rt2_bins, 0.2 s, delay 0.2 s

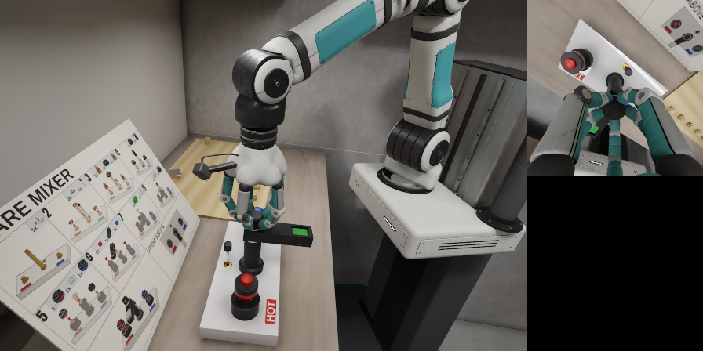R 501 197 158, 0 0 -100, -51 -86 0, 27, tips 0 -21 146, 18 -7 146, 13 16 146, -14 18 146, -22 -7 146. Base. Camera 576 655 501, -17 -86 -48, -99 15 7

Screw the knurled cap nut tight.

0 128 128 128 128 128 120 235 128 128 128 128 128 128 128 128 128 128 128 128 128 128 128 128 128 128
